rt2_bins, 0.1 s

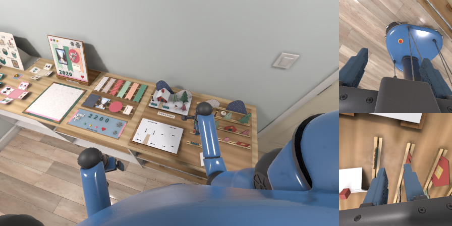R 427 -257 123, 0 0 -100, 99 -16 0, 30. L 299 232 156, 0 -1 -100, 0 -100 1, 94. Base. Camera 99 -15 898, 53 -12 -84, -22 -98 0

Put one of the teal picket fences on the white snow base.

0 122 130 124 128 127 114 175 128 128 128 128 128 128 0 128 128 128
